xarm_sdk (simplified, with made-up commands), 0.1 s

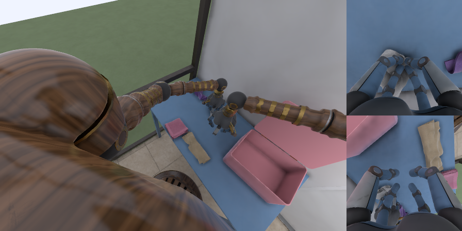R 548 10 960, 0 0 -100, 0 100 0, 44, tips 0 -32 179, 32 0 179, 0 31 179, -32 0 178. L 776 108 813, 2 -9 -100, -20 98 -9, 8, tips 0 14 180, 17 0 180, 0 -14 180, -16 0 180. Base. Head 35 58. Camera 94 40 1684, 43 30 -85, 57 -82 0
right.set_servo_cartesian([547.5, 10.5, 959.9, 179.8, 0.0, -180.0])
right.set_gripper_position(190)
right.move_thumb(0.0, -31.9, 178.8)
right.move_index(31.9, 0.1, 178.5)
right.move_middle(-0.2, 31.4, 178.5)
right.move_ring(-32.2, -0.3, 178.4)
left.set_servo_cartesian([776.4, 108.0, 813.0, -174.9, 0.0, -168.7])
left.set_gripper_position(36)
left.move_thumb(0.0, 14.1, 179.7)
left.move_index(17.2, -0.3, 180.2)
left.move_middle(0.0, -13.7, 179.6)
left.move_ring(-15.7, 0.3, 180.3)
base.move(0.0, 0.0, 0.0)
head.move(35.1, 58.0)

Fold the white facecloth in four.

right.set_servo_cartesian([547.8, 10.4, 959.8, 179.8, 0.0, -180.0])
right.set_gripper_position(191)
right.move_thumb(0.0, -31.8, 178.8)
right.move_index(32.0, -0.2, 178.8)
right.move_middle(-0.2, 31.3, 178.6)
right.move_ring(-32.3, -0.3, 178.4)
left.set_servo_cartesian([774.9, 110.4, 821.7, -177.3, 0.0, -168.7])
left.set_gripper_position(0)
left.move_thumb(0.0, 4.3, 174.2)
left.move_index(1.4, -0.1, 171.7)
left.move_middle(0.0, -0.9, 172.2)
left.move_ring(0.2, -0.4, 171.8)
base.move(0.2, 0.0, 0.0)
head.move(35.0, 58.0)
